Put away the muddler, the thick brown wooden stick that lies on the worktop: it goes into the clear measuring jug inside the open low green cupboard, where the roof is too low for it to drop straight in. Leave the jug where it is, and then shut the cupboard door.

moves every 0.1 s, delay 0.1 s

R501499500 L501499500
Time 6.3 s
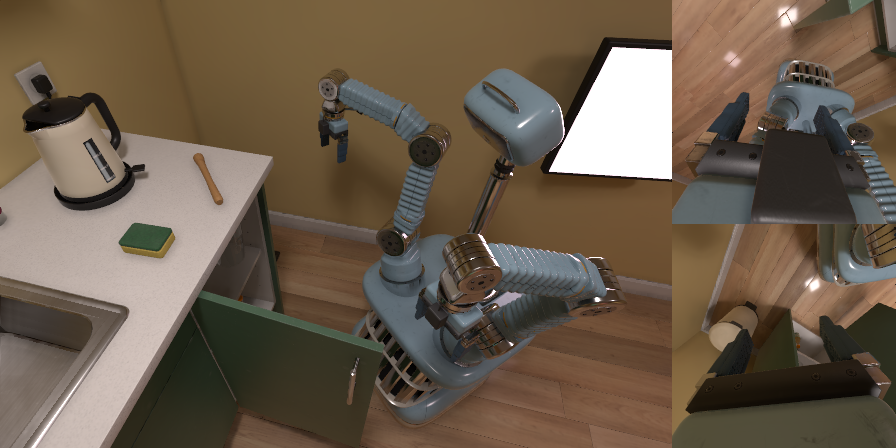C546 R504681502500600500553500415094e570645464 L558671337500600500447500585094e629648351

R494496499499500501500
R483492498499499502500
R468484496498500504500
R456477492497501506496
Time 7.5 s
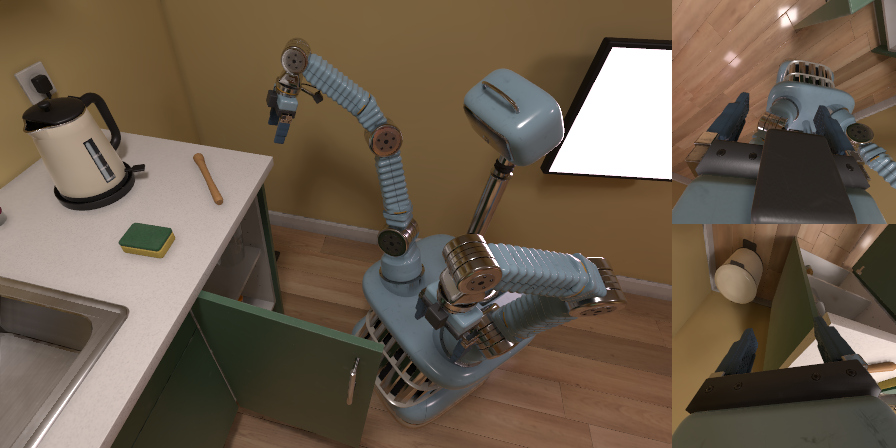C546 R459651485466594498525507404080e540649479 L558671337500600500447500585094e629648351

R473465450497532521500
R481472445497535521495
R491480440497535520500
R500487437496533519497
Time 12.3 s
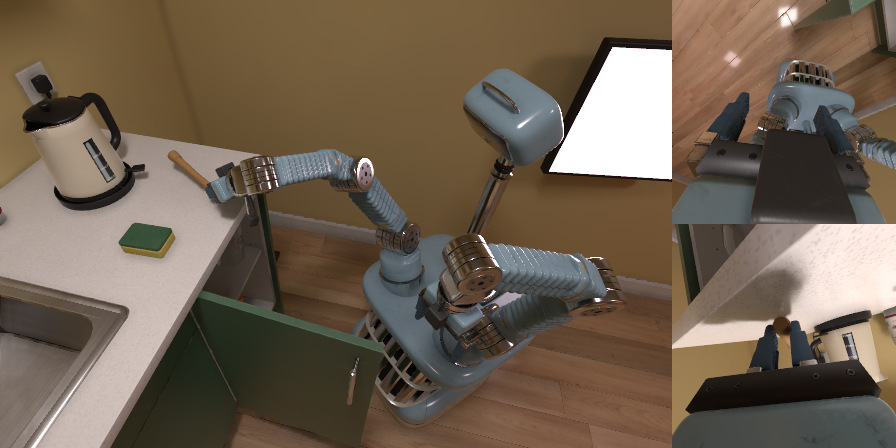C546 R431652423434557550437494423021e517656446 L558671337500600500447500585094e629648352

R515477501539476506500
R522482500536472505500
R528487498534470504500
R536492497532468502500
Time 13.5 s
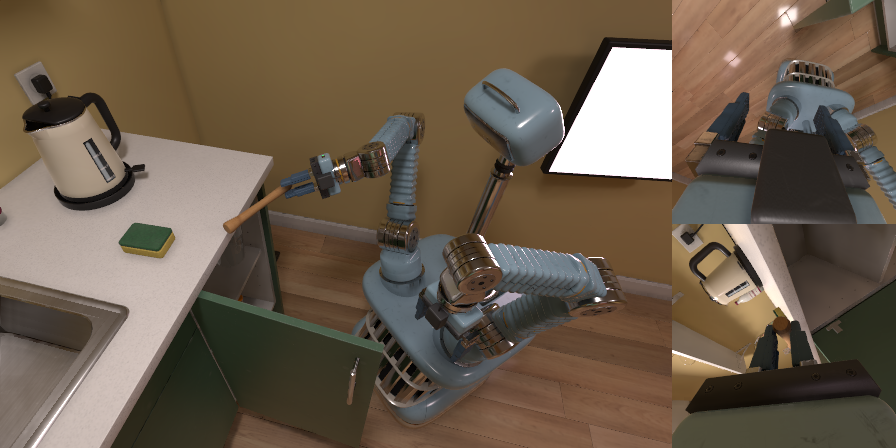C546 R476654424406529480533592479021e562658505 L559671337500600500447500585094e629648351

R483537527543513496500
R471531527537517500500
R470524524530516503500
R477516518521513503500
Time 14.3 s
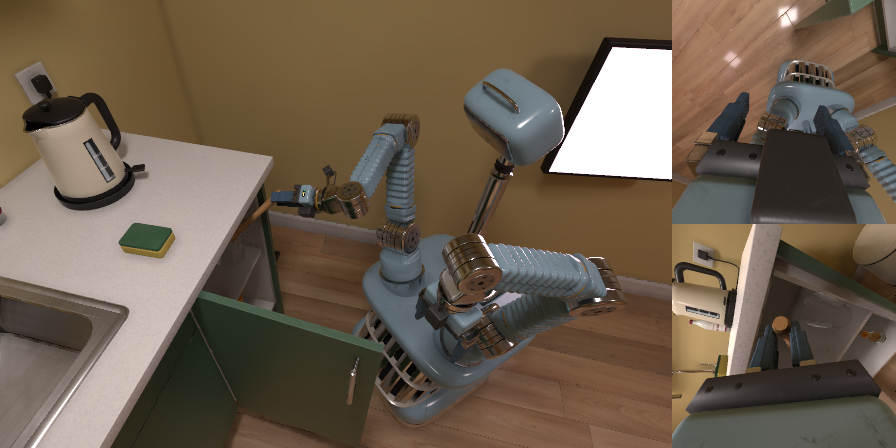C546 R464674438410529533541581541021e553650490 L558671337500600500447500585094e629648351

hold
hold
hold
R494504503506501498500
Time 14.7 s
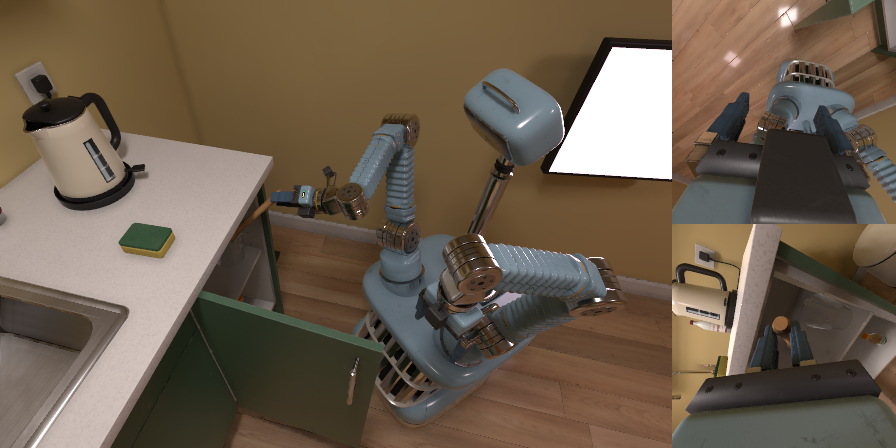C546 R464675438410529533541581541021e553650490 L558671337500600500447500585094e629648351

R487511507513502495500
R477518511521505495500
R472521514526506496500
R469523515529506495500
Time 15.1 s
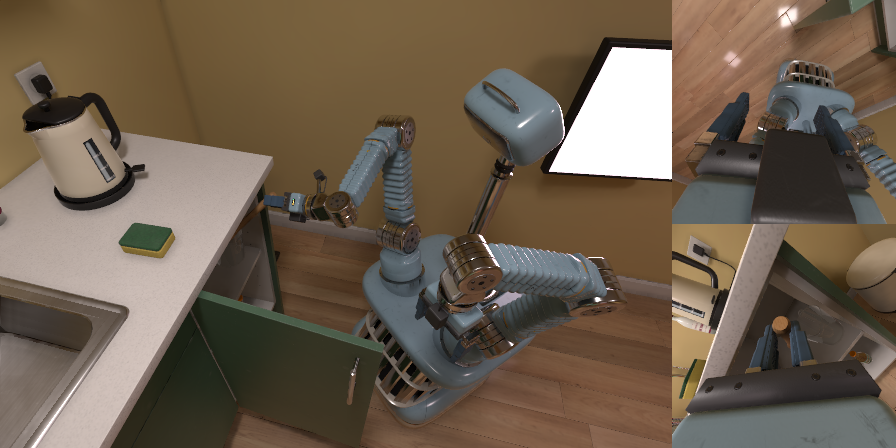C546 R458680441413526543548569555021e549649486 L558671337500600500447500585094e629648351

R470521515527504493500
R473520512520502495500
R476520509512500497500
R477522506506499496500
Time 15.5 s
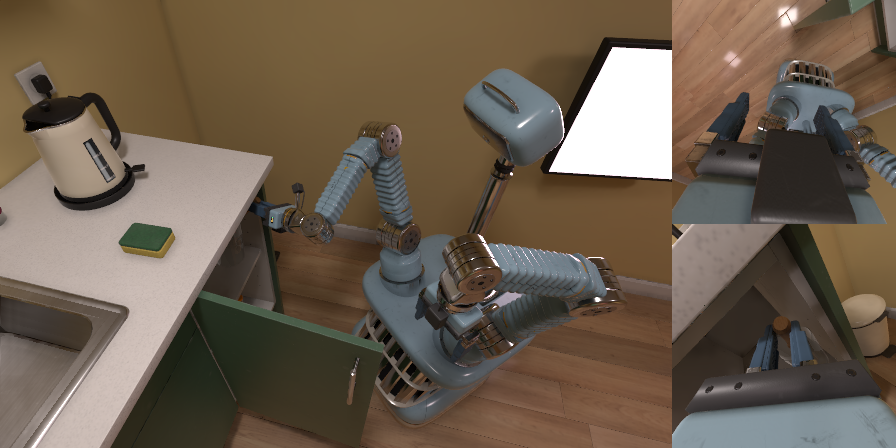C546 R445689447418516554555543571021e537649476 L558671337500600500447500585094e629648352

R478523505502499495500
R481524504499499493500
R483525504498500491500
R485524503498500490500
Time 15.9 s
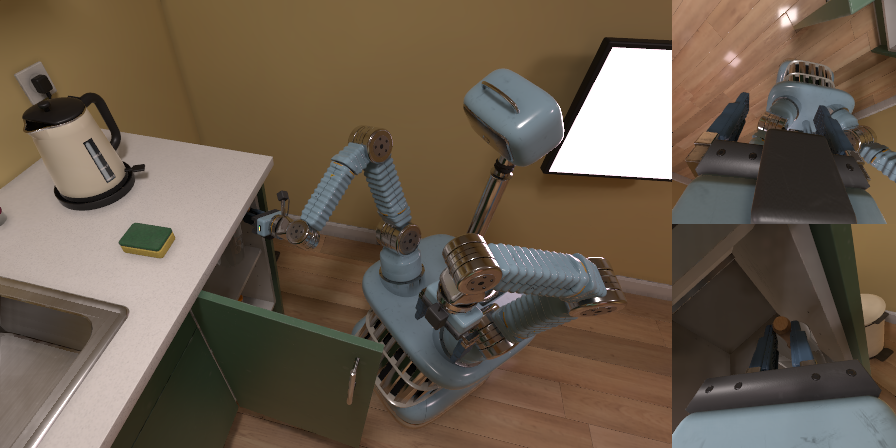C546 R436701449419523554559536573021e529651471 L558671337500600500447500585094e629648352

R486524502498500490500
R490520502498499491500
R492516502498499492500
R493512502499500494500
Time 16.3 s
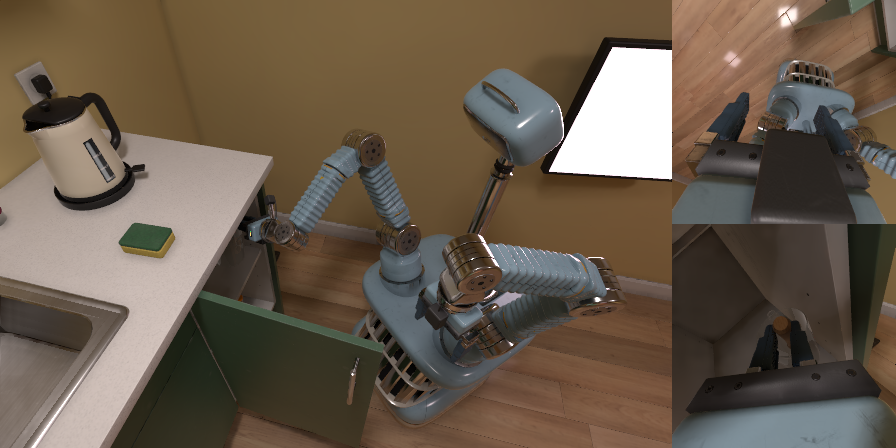C546 R431710450423535553563529572021e525652469 L558671337500600500447500585094e629648352

R494510501499500495500
R496508500499500497500
R498505501499500497500
R499503501
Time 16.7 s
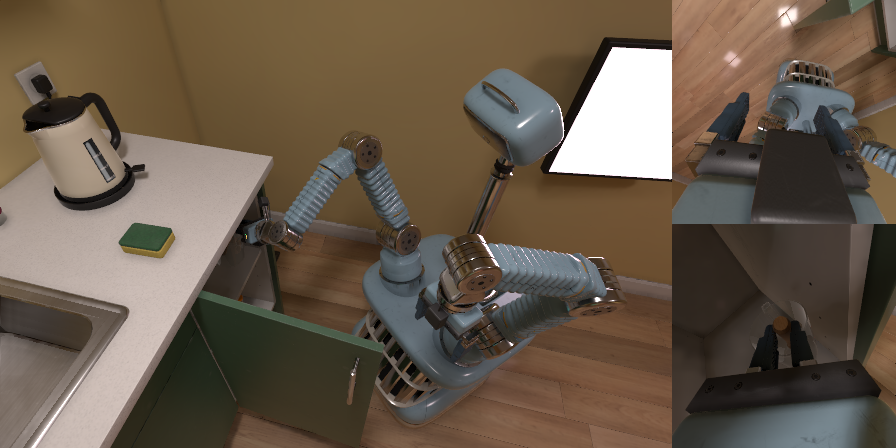C546 R429714450425539553564527572021e523653468 L558671337500600500447500585094e629648352

hold
hold
R500500500500500500525
hold
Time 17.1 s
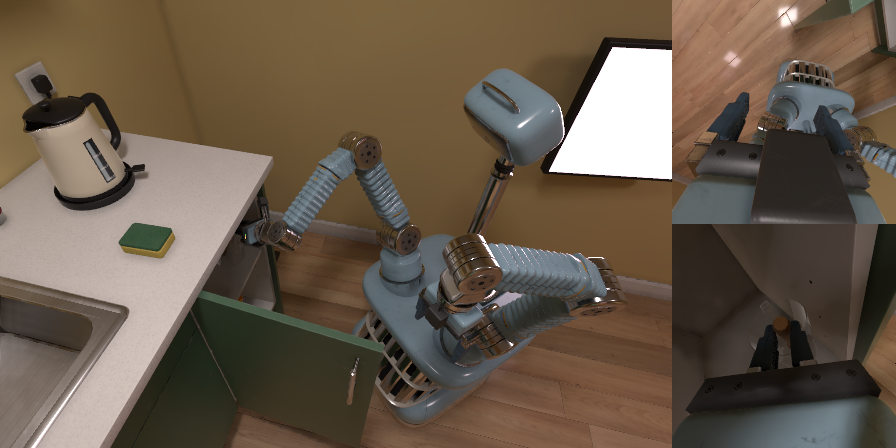C546 R428715450425540553565526572021e523653468 L558671337500600500447500585094e629648352

hold
hold
R502497499
R509494494
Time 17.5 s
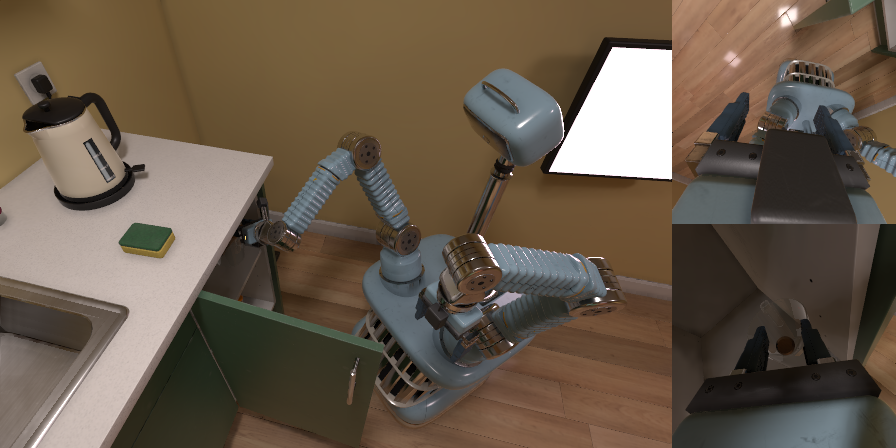C546 R428715450425540553565526572046e523653467 L558671337500600500447500585094e629648352

R518490488 L499498500500500501500
R527486481 L491495495502501505500
R533483480500500499500 L480492489504503509495
R541478493499502496500 L464489483508505516500
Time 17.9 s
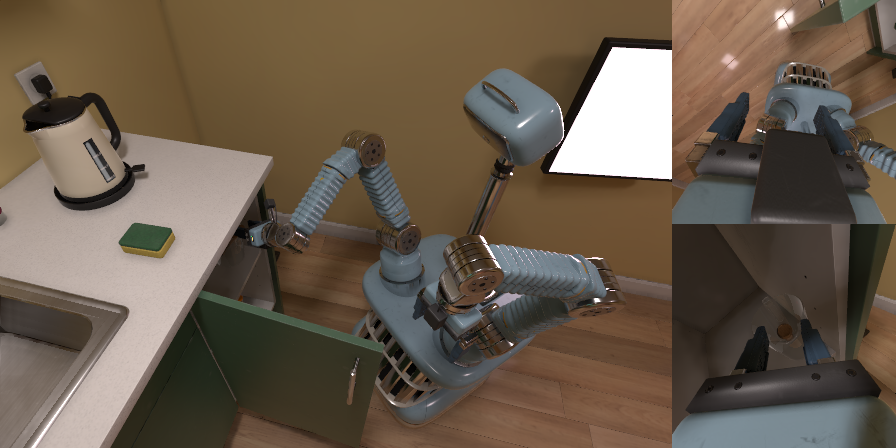C546 R436711444425540553564526572046e525652468 L556670336496600502448496585094e628648351

R546472510498503494511 L451487480512507521482
R547467524498503495500 L441486479516507524500
R545464532499502497512 L434488479519507525463
R540465539500501499500 L431493480520506522500
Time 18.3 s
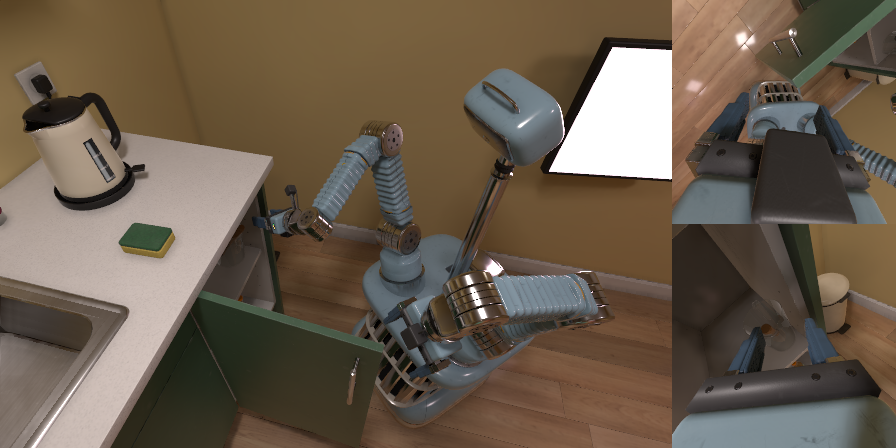C546 R454700449429545554568523570064e538649477 L535666328470593521461468586092e620649344

R536468545500500501507 L432499483521505517460
R533477552501500502500 L434511489521506510468
R532485557501500503504 L439522496520507504462
R528494554501500503500e551525537 L452531509515508498500
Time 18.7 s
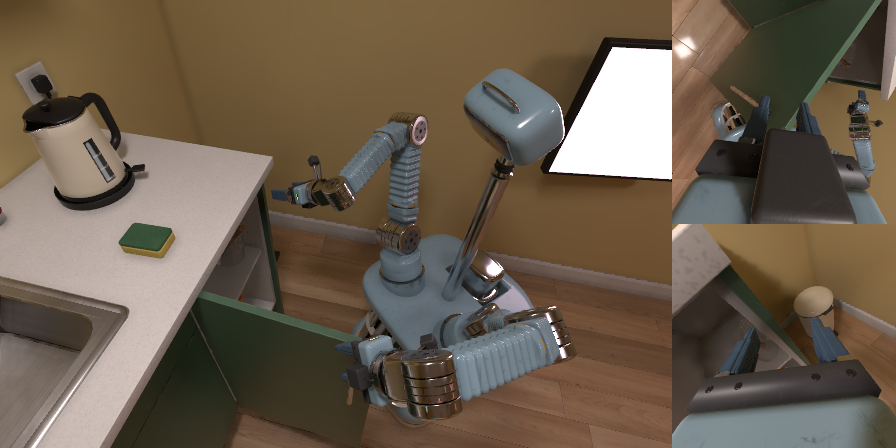C546 R469689470427543554567524570076e565654498 L506669321457574552478436574027e594659327

R525498549501499502504e545527532 L466535519511507495473
R519501537501500501500 L481529522507506495500
R513501526501500501500 L490520517504504496500
R507500512 L497510509
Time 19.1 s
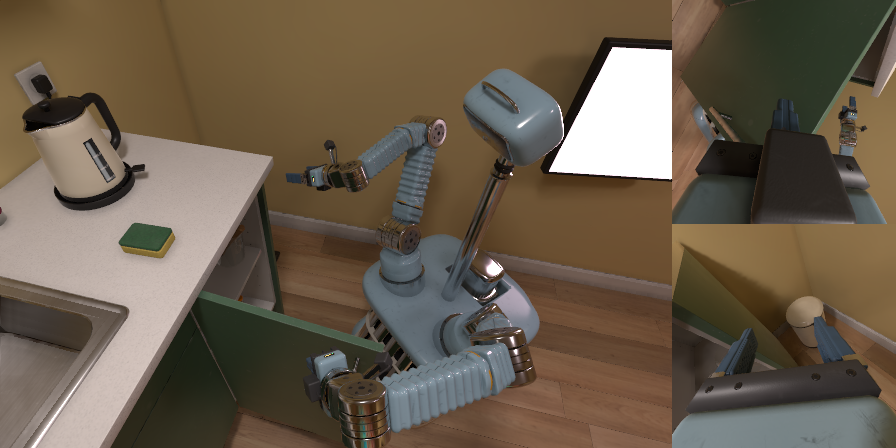C546 R477689485426541553565525571080e578662507 L496680328466570563480429568000e584665324

R503499505
L501499500
hold
hold
L501498500
